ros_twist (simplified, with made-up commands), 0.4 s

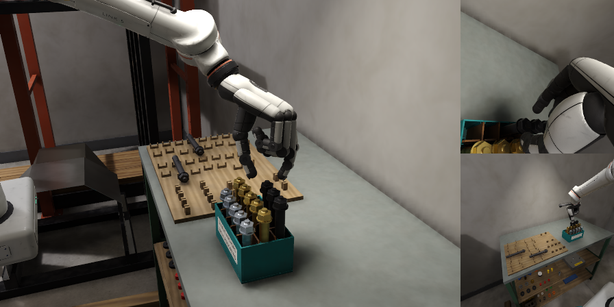R 644 -306 187, -10 -20 -97, 82 -57 3, 23, tips 22 36 176, 22 97 179, 9 62 105, -14 57 94, -30 56 85. Base. Camera 284 -982 553, 35 85 -40, 92 -39 -3

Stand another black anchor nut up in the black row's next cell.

twist: {linear: {x: 0.011, y: 0.172, z: 0.038}, angular: {x: 0.06, y: -0.06, z: 0.18}}
gripper: {position: 0.023}
thumb: {thumb_x: 0.000, thumb_y: 0.000, thumb_z: 0.000}
index: {index_x: 0.000, index_y: 0.000, index_z: 0.000}
middle: {middle_x: 0.000, middle_y: 0.000, middle_z: 0.000}
ring: {ring_x: 0.000, ring_y: 0.000, ring_z: 0.000}
little: {little_x: 0.000, little_y: 0.000, little_z: 0.000}
cmd_vel: {linear: {x: 0.000, y: 0.000}, angular: {z: 0.000}}
